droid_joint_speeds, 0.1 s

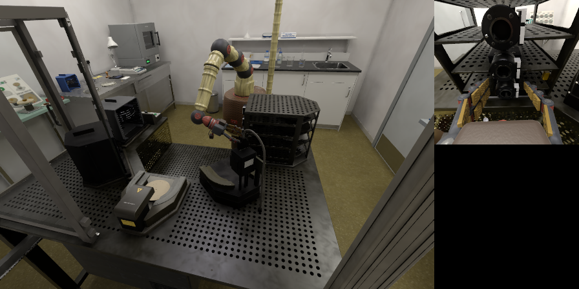R joints -5 58 0 83 63 80 -143, 639 293 302, -31 85 -42, 94 34 0, 85. Torso joints 249. Base. Camera 1482 682 882, -69 -46 -55, -54 84 -4

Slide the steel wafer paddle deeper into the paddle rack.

[0.13, 0.02, -0.01, -0.07, -0.10, 0.10, 0.01, 0.36, 0.000, 0.000, 0.000, 0.00]
